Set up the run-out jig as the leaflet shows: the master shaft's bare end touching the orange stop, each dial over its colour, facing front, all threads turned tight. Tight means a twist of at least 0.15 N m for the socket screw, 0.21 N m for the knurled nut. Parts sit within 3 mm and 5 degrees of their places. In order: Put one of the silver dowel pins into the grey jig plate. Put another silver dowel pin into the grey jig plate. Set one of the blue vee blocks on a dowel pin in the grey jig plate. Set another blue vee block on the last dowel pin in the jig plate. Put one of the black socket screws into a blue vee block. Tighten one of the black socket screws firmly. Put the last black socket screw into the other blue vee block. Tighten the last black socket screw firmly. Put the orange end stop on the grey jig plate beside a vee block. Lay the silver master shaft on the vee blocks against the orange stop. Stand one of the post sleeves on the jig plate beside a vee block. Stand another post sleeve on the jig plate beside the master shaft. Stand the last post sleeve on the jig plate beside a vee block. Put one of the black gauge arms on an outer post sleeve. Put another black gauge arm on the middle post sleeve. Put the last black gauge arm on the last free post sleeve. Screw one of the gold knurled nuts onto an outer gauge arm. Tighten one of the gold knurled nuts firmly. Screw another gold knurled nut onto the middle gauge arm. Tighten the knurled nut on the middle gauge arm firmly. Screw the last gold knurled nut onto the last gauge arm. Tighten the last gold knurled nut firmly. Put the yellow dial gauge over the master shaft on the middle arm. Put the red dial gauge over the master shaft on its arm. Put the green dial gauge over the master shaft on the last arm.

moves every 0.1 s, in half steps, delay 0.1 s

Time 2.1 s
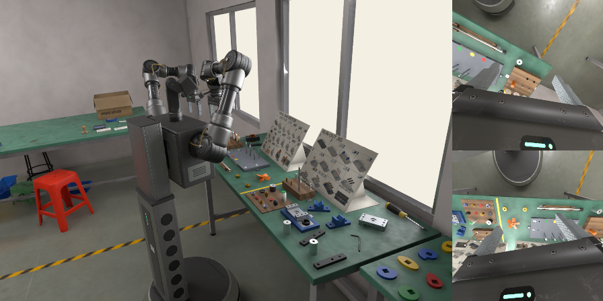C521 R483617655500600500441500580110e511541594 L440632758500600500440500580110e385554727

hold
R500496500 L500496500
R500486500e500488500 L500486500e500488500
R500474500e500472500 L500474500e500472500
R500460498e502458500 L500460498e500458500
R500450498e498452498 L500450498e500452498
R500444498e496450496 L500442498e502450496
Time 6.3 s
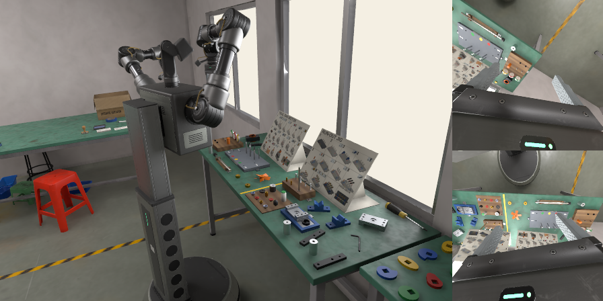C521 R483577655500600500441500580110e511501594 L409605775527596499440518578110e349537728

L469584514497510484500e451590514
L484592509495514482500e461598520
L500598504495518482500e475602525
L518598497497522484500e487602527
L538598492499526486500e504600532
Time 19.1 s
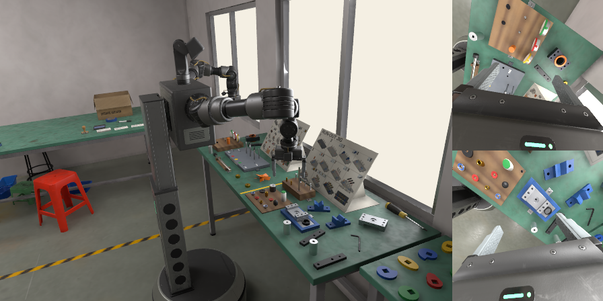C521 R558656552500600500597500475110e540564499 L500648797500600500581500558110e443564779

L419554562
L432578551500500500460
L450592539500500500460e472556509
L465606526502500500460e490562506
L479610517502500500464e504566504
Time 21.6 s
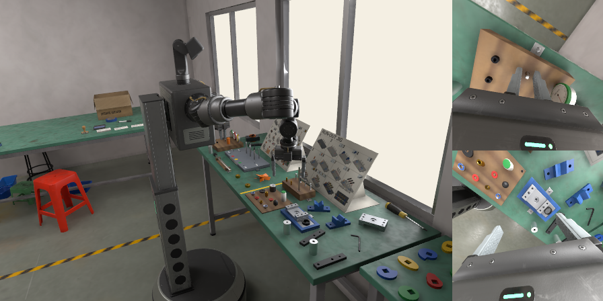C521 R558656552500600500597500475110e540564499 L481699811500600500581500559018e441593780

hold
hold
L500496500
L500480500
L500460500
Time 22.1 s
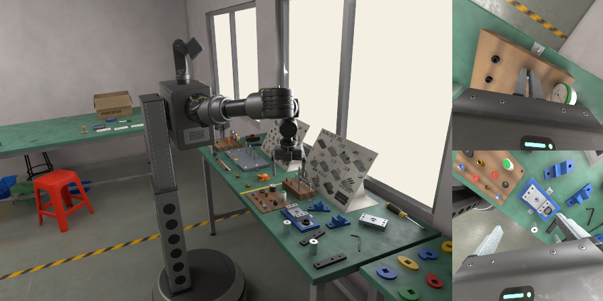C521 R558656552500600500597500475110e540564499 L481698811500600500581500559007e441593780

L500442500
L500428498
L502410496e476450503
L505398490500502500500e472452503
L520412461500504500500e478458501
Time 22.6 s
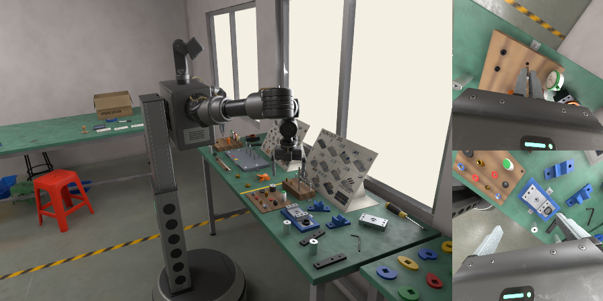C521 R558656552500600500597500475110e540564499 L481680811500600500581499558007e434583781

L535434430498508500500e494474498
L547464406498512502500
L551488397498512502500
L555500391500514500500
L555500393500514500500
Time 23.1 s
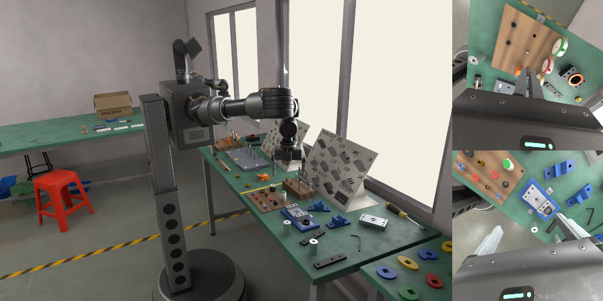C521 R558656552500600500597500475110e540564499 L491669792500600500586500552007e436579781

L555500393498514500500e556492493
L553502393498512500500
L553508395498512500500
L553518397500512500500
L547542408498512500500
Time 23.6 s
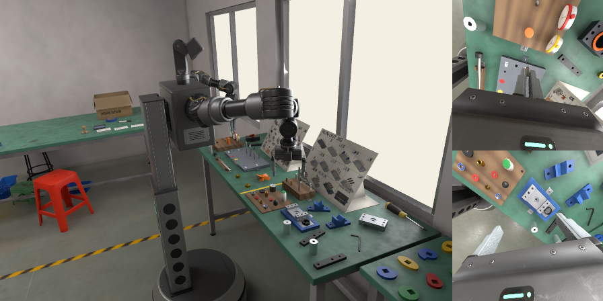C521 R558656552500600500597500475110e540564499 L504670765500600500591500542007e452579778

L538568422498510500500
L525586449e555544481
L515588471500504498500e539544484
L505570490
L500548498
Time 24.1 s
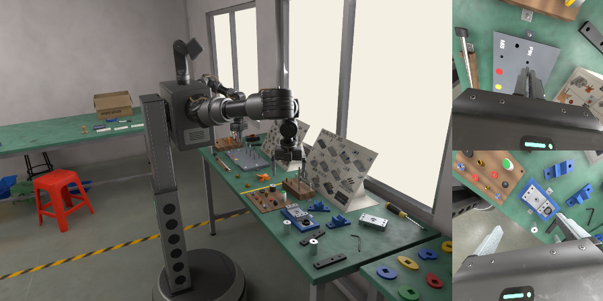C521 R558656552500600500597500475110e540564499 L512688750499600500593501536007e466588774

L498524502
hold
hold
hold
hold
L500508500
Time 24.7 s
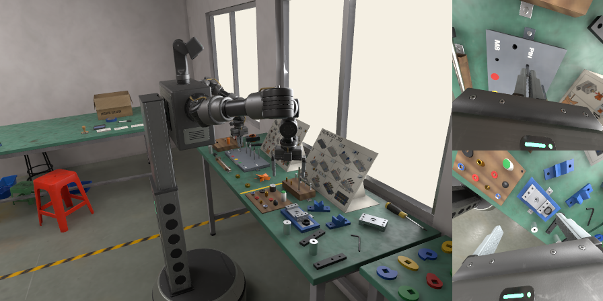C521 R558656552500600500597500475110e540564499 L512692750500600500593500536007e466590774

L502516498
L502520498
L500520500
L500520500
L502522500
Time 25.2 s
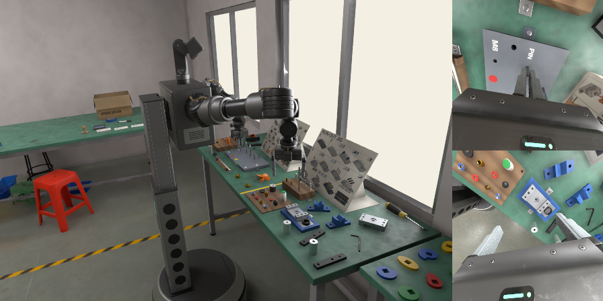C521 R558656552500600500597500475110e540564499 L512696750500600500594500535007e467593773

L502514500
hold
hold
L502504500500500500511
hold
hold
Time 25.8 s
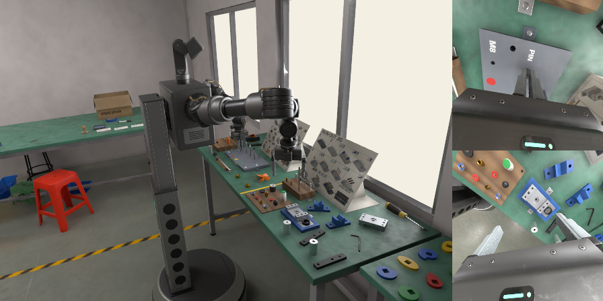C521 R558656552500600500597500475110e540564499 L512698750500600500593500536007e467594772

hold
hold
hold
L498488500
L500468500
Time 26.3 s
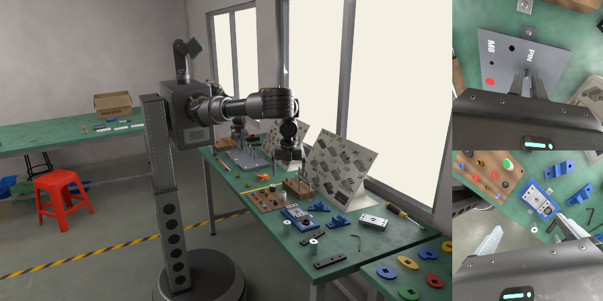C521 R558656552500600500597500475110e540564499 L512699750500600500593500535018e467594773

L498444504
L495420510
Re500500502 L483412529500500500506e463444518
L473422551
L460446572
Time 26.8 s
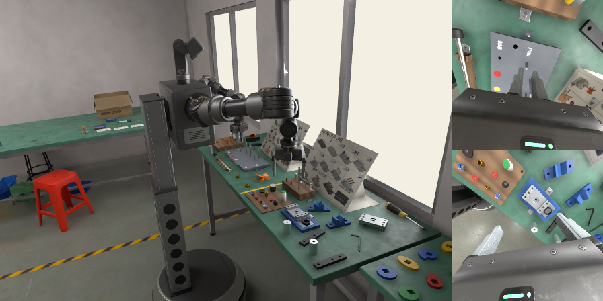C521 R558656552500600500597500475110e540564499 L510682754500600500594500535024e459583777

L452472586
L449490593
L447498597
L449500595
L449500595e448496507
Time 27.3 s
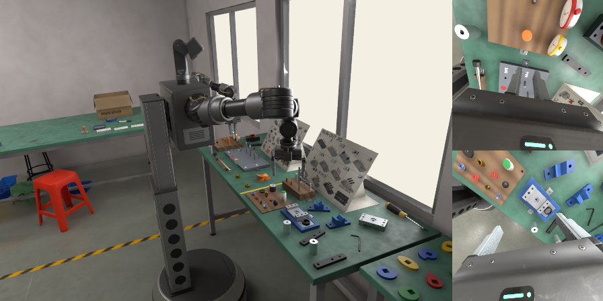C521 R558656552500600500597500475110e540564499 L498677776500600499594500535024e442582781

L451506593e460496504
L451518593
L460538576
L471558552
L485562527
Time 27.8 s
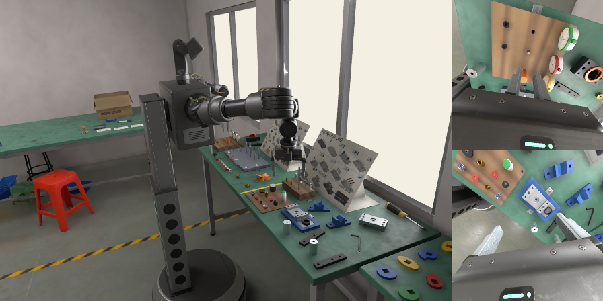C521 R558656552500600500597500475110e540564499 L487682797500600499593500535024e436584781

L495548510
L500528502
hold
hold
hold
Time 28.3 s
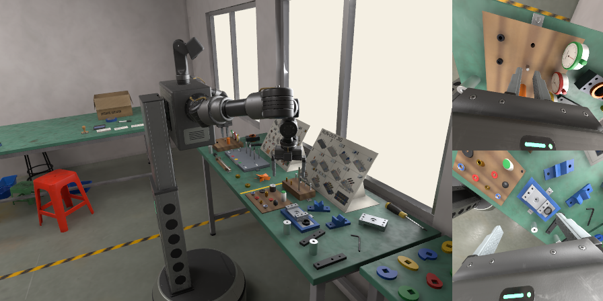C521 R558656552500600500597500475110e540564499 L486690800500600500594500535024e438587781

L500520500
L500540498
L500546498
L500534500
L500518500
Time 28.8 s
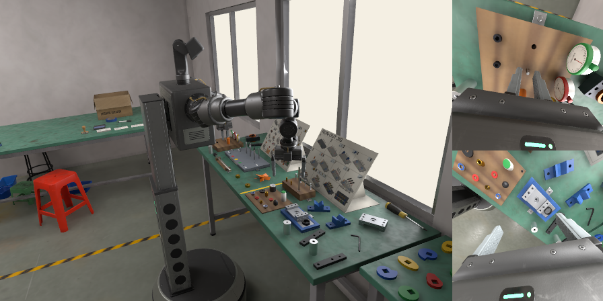C521 R558656552500600500597500475110e540564499 L486697800500600500593500535024e440591780

hold
hold
L500498500500500500476
L500500500
hold
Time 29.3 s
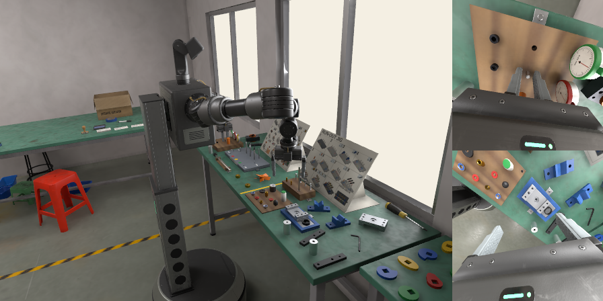C521 R558656552500600500597500475110e540564499 L486699800500600500593500536020e441592780

hold
hold
hold
L500496500
L500480500
L500460500
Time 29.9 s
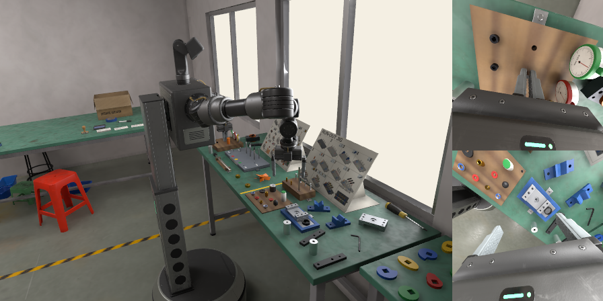C521 R558656552500600500597500475110e540564499 L486697800500600500594500535007e440591781

L500444500
L500432500e482462503
L500414498
L503402490
L516410465
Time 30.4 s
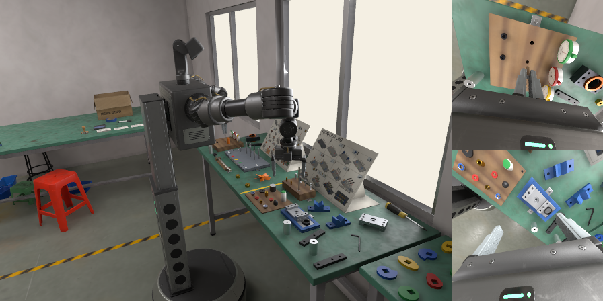C521 R558656552500600500597500475110e540564499 L486679799501600500593499535007e434582781

L529430436
L542462412
L547486400
L549500393
L549500395e558490493
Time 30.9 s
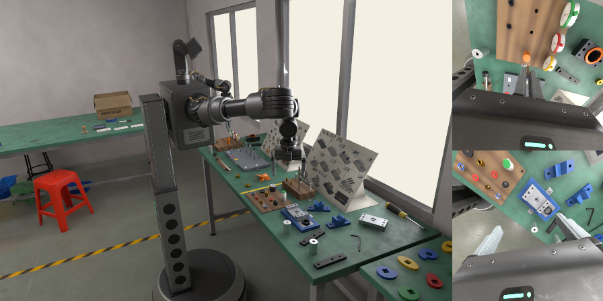C521 R558656552500600500597500475110e540564499 L495669778500600500593500536007e439579781

L549500395
L549498393
L549500391
L549500395
L549500395e587496472
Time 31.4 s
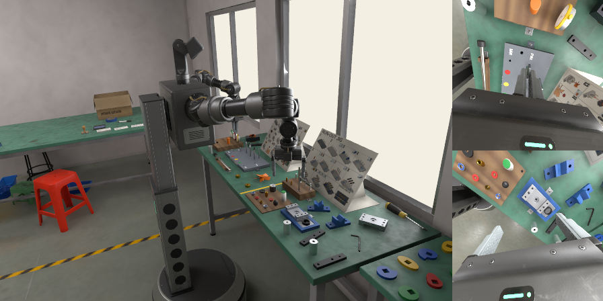C521 R558656552500600500597500475110e540563499 L508669751500600500593500536007e458578777

L547500396e588494466
L547498396e596484455
L547500396e597482447
L551498395e597484441
L547504398e593498433
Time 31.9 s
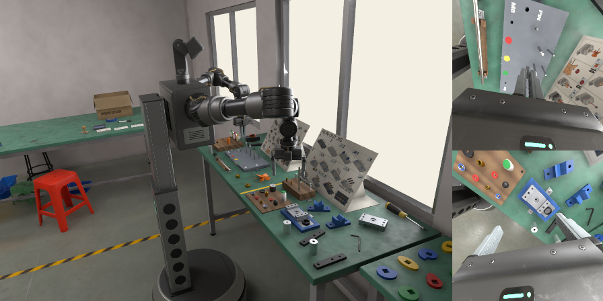C521 R558656552500600500597500475110e540563499 L519669725500600500593500536007e482575765

L549506395
L545522400
L540544412
L534568426
L522584451
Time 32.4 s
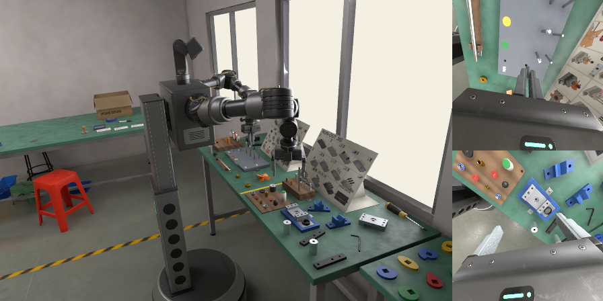C521 R558656552500600500597500475110e540564499 L530677701499600500593501536007e502582747

L513586475
L504568492
L500546500
L498520502
hold
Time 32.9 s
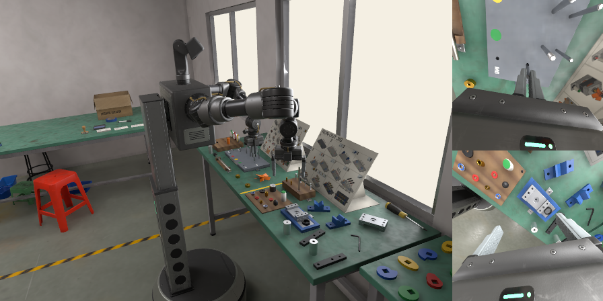C521 R558656552500600500597500475110e540564499 L532692698500600500593500536007e504593743

L500500500
L500500500
hold
L498504500
L500512500
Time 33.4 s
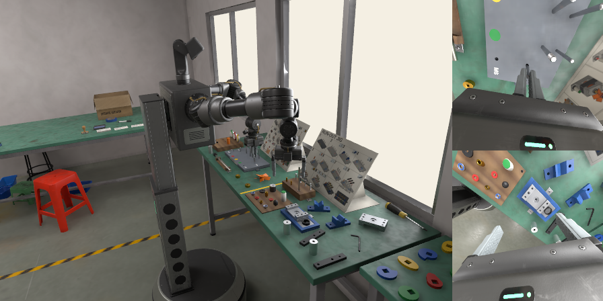C521 R558656552500600500597500475110e540564499 L532693698500600500593500535007e504593743

L500518498
L500520498
L502520500
L504520500
L502518500
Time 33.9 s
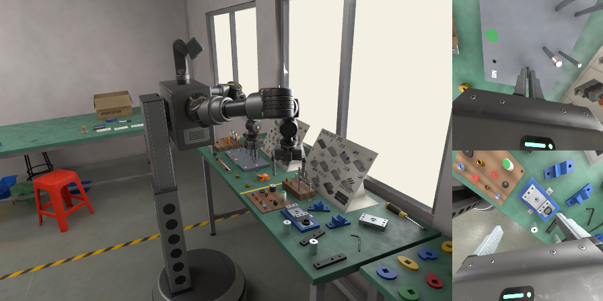C521 R558656552500600500597500475110e540564499 L532697697499600500594501535007e505597742

hold
hold
R514500495500508500460 L502504500500500500511
R528500491500516500460 L502500500
R549500482500528500460 L502480500
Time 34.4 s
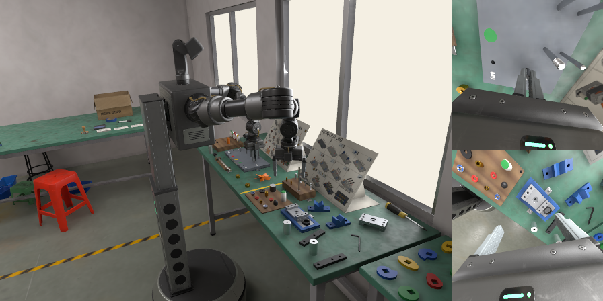C521 R561656551500600500595500470092e540564499 L532698697499600500593500535012e505598741

R565500475500538500460 L502454500
R582500468500552500469 L498420504
R594500463500558500500 L490398508
R602500461500562498500 L483388517e481414529
R604502461498564498500 L473390527e474396531
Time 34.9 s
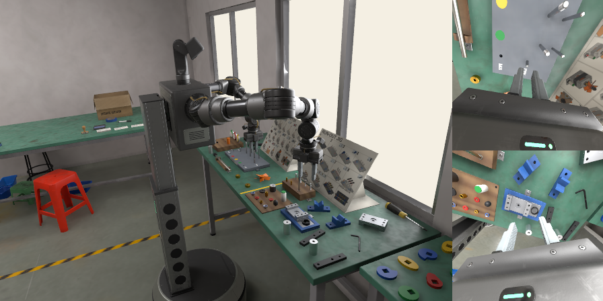C521 R581656543499600500574501432046e543565502 L531679699500600500594500535018e503584746

R602510463498562498500 L460398544e456400542
R594526463500558498500e538524540 L447412557e439420553
R581554470500548498500e538544538 L435430569
R563578477500538498500e536562536 L428448578e413450562
R545598482498528498500e532568534 L422468584e403456563
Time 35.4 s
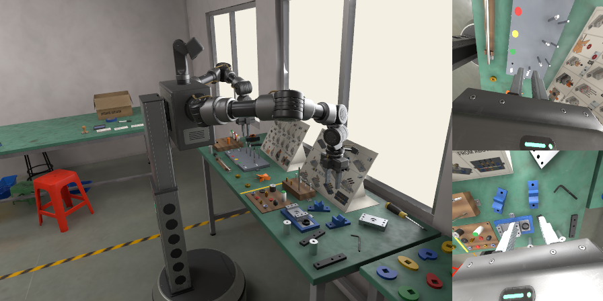C521 R603666534499600500536501407046e552572512 L518658713501600500593500536018e487565760

R529606487498518498500 L418482586e395476563
R516604493500510498500 L416492586e387498564
R506590498 L418498588e381508560
R500568500 L418500588
R500544502 L418500586
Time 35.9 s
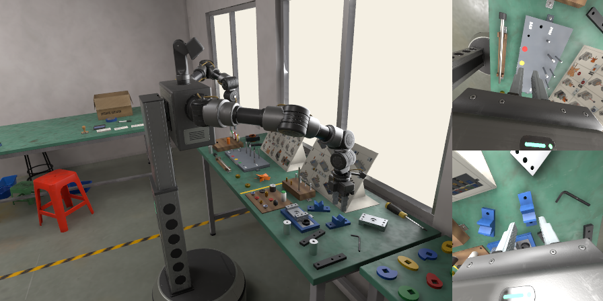C521 R607689532499600500527500404046e557586519 L498656735500600500594500535018e458564775

R500522502 L424500580
L433500571
L451500555
L466500536
L485500517
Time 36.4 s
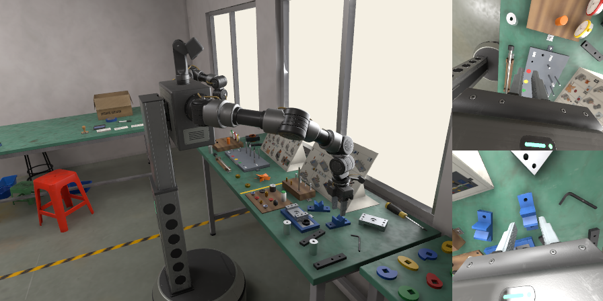C521 R607691533500600500527500404046e557588519 L483656751500600499594500535018e434570781

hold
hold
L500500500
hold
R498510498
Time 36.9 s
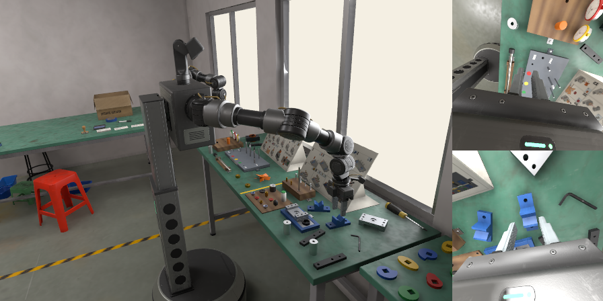C521 R608692533500600500527500404046e557588519 L482656752500600500594500535018e433570781

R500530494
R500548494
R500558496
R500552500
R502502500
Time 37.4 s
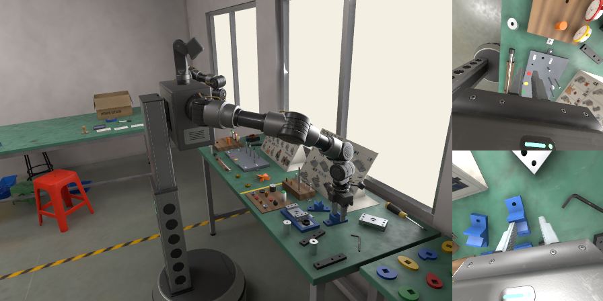C521 R608698532500600501527501404047e558592521 L482656752500600500593500535018e433570781

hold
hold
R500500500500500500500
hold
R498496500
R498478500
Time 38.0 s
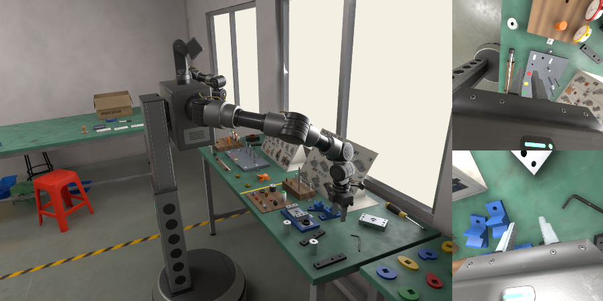C521 R608698532500600501527501404046e558593521 L482656752500600500593500535018e433570781

R498460506500502500500
R488460533500514500500
R473474565498528500500
R462490590498538500500
R459498600500542500500
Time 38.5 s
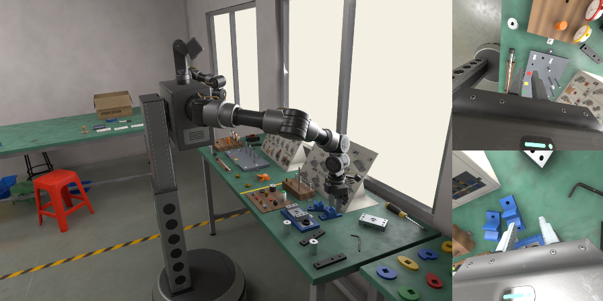C521 R603691543501600500511500401046e557588519 L482656752500600500593500535018e433570781

R459504596500542502500
R464504584500536502500
R475502563502528500500
R482502541502518500500
R491500520500510500500
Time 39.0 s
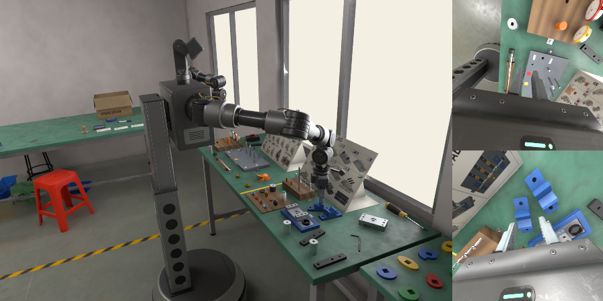C521 R596692562501600500483500401046e559591524 L482656752500600500593500535018e433570781

hold
R500500502
hold
hold
R500520500e504504510
R500542500
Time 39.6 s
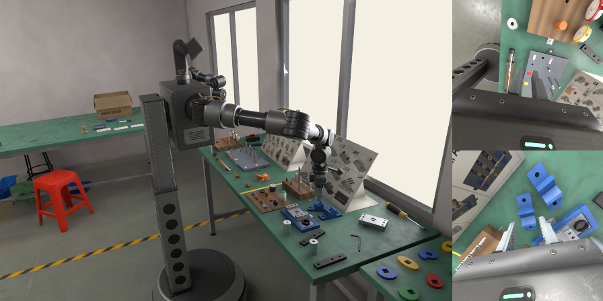C521 R595692563500600500481500402046e560591525 L482656752500600500593500535018e433570781

R498556500500498502500
R498556500
R500546500
R500532500
R500516500
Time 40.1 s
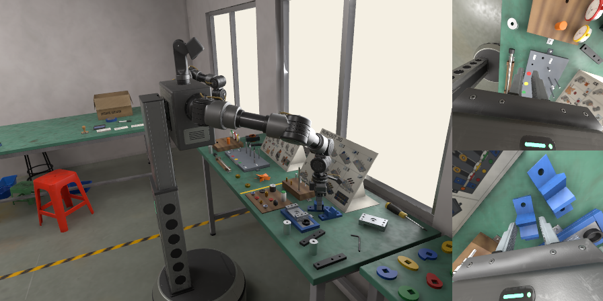C521 R595704563499600500482500402046e561598529 L482656752500600500593500535018e433570781

hold
hold
R500500500502500498460
R500500500502500500460
R498500500500500500460
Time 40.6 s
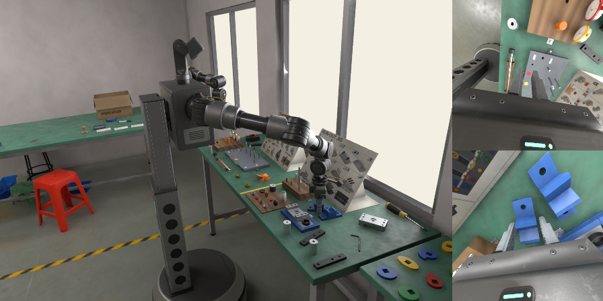C521 R595706563500600501482501402044e560599529 L482656752500600500593500535018e433570781

R498500500500500500460
R500500500500500500490
R500500500500500500490
R500496500500500500490
R500476500
